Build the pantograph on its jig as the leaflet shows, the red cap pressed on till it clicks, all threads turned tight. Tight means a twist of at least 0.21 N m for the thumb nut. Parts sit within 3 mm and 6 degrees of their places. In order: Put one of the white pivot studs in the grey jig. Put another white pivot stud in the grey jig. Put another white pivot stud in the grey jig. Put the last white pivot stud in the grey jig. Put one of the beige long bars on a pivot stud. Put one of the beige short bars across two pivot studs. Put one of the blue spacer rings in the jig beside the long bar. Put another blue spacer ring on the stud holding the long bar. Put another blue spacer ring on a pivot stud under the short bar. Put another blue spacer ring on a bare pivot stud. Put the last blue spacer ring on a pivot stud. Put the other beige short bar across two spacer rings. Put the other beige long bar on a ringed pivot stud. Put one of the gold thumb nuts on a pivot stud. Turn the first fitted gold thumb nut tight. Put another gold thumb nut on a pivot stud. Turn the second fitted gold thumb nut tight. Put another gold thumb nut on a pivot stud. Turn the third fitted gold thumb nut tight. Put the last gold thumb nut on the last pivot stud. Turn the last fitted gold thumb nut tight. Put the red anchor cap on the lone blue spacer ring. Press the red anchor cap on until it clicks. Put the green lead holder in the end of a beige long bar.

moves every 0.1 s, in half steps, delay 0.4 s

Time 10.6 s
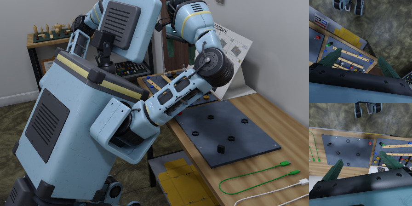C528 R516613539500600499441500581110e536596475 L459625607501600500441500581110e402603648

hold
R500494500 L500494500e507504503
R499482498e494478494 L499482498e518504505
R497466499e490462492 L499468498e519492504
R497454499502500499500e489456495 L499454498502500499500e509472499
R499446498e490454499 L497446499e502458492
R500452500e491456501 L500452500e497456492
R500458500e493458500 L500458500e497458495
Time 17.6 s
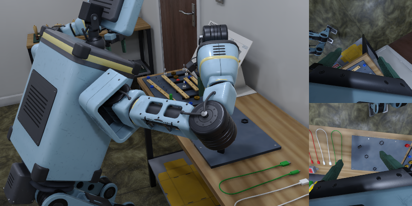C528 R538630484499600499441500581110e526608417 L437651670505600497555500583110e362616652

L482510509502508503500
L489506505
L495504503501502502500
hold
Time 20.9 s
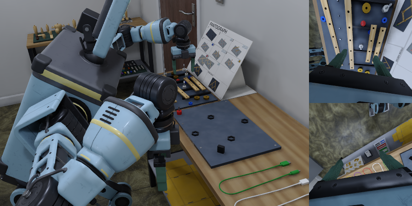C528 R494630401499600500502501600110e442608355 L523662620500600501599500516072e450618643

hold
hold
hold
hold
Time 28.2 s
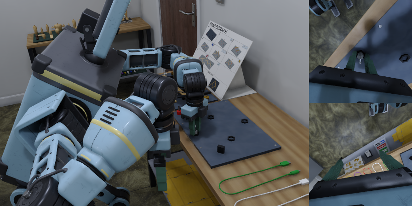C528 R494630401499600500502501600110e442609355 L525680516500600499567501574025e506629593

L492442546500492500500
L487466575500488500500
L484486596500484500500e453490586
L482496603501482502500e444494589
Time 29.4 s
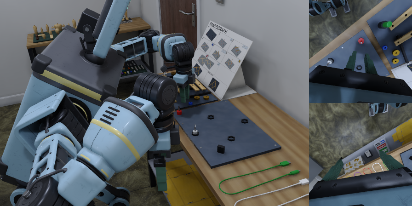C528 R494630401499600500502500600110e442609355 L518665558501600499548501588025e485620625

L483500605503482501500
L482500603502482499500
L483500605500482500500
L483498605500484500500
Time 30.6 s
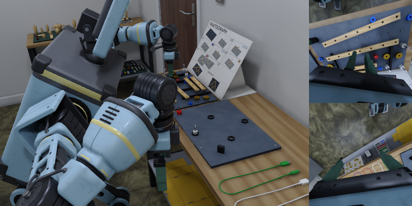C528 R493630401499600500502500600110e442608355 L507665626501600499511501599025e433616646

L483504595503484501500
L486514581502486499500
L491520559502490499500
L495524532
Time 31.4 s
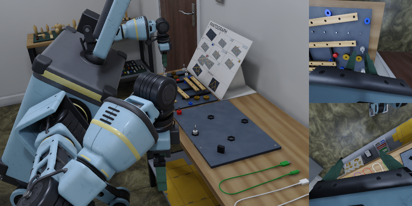C528 R493630401499600500502501600110e442609355 L501668665501600500489500599025e425615646

hold
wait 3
L501520502500494500500
L502538503500492500500
L502546503500494500500
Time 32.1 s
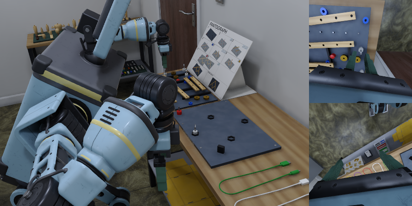C528 R493630401499600500502501600110e442609355 L501670666501600500489500599025e425615646

L501544502500496500500
L500532500
L500520500
L500510500
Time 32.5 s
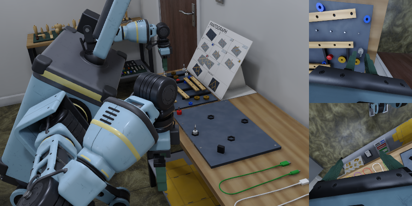C528 R493630401499600500502501600110e442609355 L501675666501600500485500599025e425616646

hold
hold
L500500500500500500475
hold
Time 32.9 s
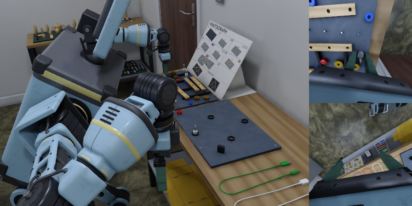C528 R493630401499600500502501600110e442609355 L501681666501600500484500599025e426616646

hold
hold
L500496500
L500474500
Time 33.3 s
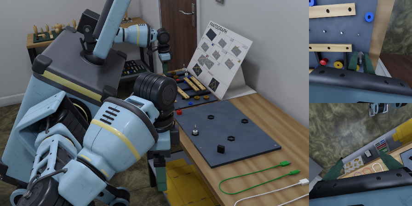C528 R493630401499600500502501600110e442609355 L501682666501600500484500599016e426616646

L502450499
L507436486
Re502500499 L513434465e506506501
L523452437498498501500
L533476416498496501500
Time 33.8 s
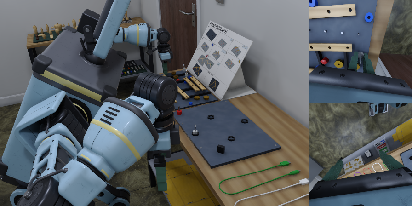C528 R494630401499600499502501600110e442609355 L501680666501600500484500599016e426616646

L536494405
L536498402500496500500
L537500399
L537502399499496498500
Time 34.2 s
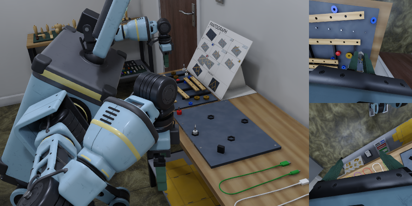C528 R493630401499600499502501600110e443609355 L504666659502600500483500599016e426616646

L538502401
L538500401498498501500
L538500401498496501500
L536500402e571504484
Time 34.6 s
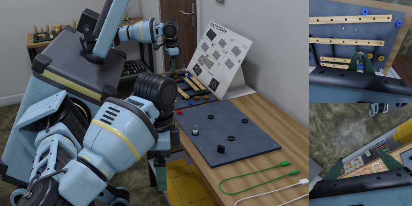C528 R493630401499600499502501600110e443609355 L512665637501600500481500598016e434617646

L536500402500496500500e571502480
L538500401e574504475
L537502399500496500500e578504470
Re501500502 L537502399
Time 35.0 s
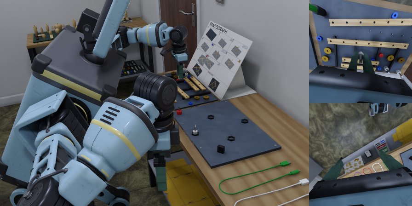C528 R493630401499600499502501600110e443609355 L519666615501600500478500598016e447619644

L538498401499498498500
L539498403499496498500
L536502402
L536500402498496501500
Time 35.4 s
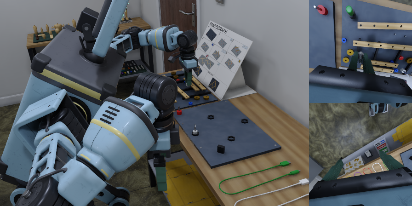C528 R493630401499600499502501600110e443609355 L527666593501600500475500597016e464619638

L536502402
L534502403499498498500
L531510415501498497500
L525518433499498498500
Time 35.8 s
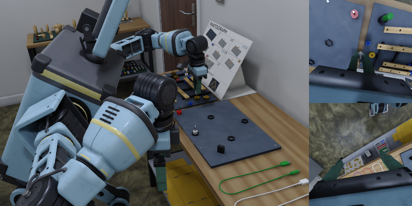C528 R493630401499600499502501600110e442608355 L535666572501600500473500596016e481620628

L516524458
L507522481500498500500
L502514496
hold
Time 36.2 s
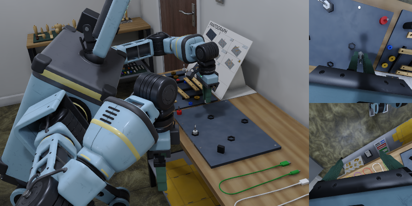C528 R494630401499600499502501600110e442608355 L542666551501600500471501596016e495621613

hold
hold
hold
hold
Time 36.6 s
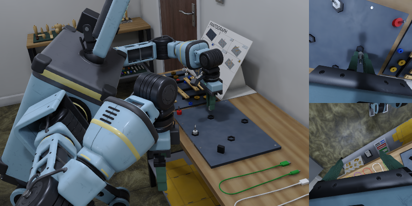C528 R494630401499600499502501600110e442608355 L545671545500600499470501595016e499624608

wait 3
L501516497
L501532497
L501536497
L500528500
L500522500
L500514500
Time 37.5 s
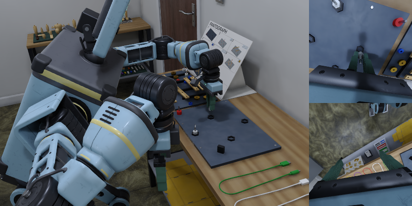C528 R493630401499600500502501600110e442608355 L545672545501600499470501595016e499624608

L500510500
L500508500e502496499
hold
hold
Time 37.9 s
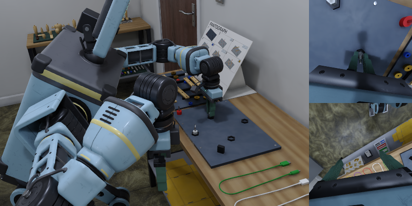C528 R493630401499600500502501600110e442608355 L545679545500600499470501595016e498627608

hold
L500500500500502500510
L500500500500502500509
hold
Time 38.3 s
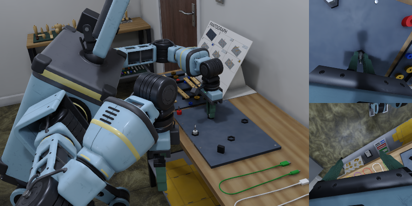C528 R493630401499600499502501600110e442608355 L545680545500600499470501595016e498627608

hold
L499486498496500498500
L501462497488500496500
L501440504482498495500
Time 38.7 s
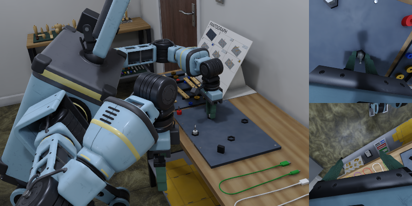C528 R493630401499600500502501600110e442608355 L545680545500600499470501596025e498627608

L498432523480496494500
L494444549484494494500
L491468580491492497500
L487490600497490499500e438492562
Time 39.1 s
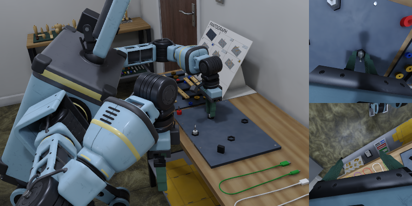C528 R494630401499600500502500600110e442608355 L545676544502600495471505595025e497626610

L485498608500488500500e434490560
L485500608500488500500e434494553
L486500610500488500500e434494548
L486500610500488500500
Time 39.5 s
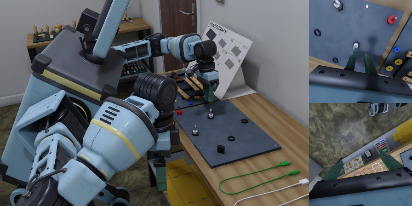C528 R493630401499600500502500600110e442608355 L544665555506599484467517593025e489624621

L483502609501488502500
L485498608501488502503
L485500608500490500500
L486500610500490500500
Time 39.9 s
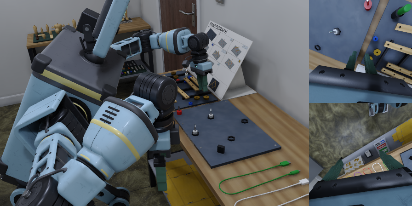C528 R493630401499600500502500600110e442609355 L541665579508598484459518589025e474622633

L486500610500488500500
L485500608503488501500
L485500608503488501500e466490510
L486500610500488500500e472488509
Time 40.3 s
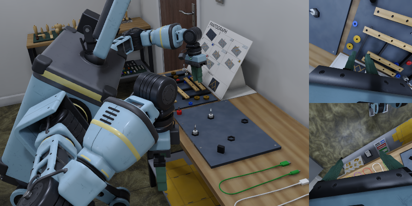C528 R494630401499600500502500600110e442609355 L538665603509598485451518586028e461621640

L486500610500488500500
L485502608502488499500
L485500608502488499500
L485500608503488501500
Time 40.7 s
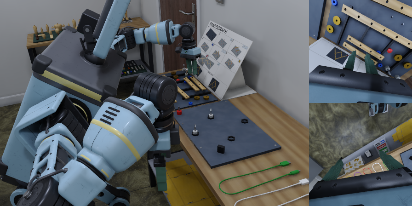C528 R493630401499600500502500600110e442609355 L535665627510599486444517581028e452620643

L487500607501488502500
L487506600501490502500
L491512588502492499500
L493520562502494499500
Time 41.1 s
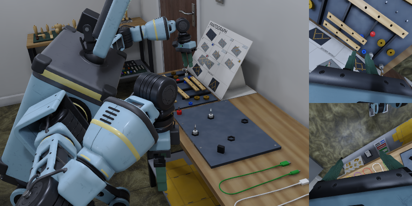C528 R493630401499600500502500600110e442608355 L531665651512598487437518576028e449619644

L496524534
L500520514503498501500
L501510504
hold
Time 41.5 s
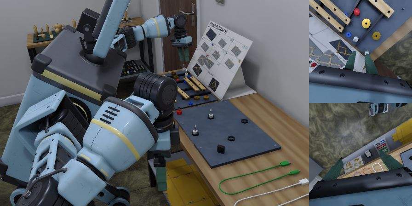C528 R494630401499600500502500600110e442608355 L529666672513598488431517570028e454620642

hold
hold
hold
hold
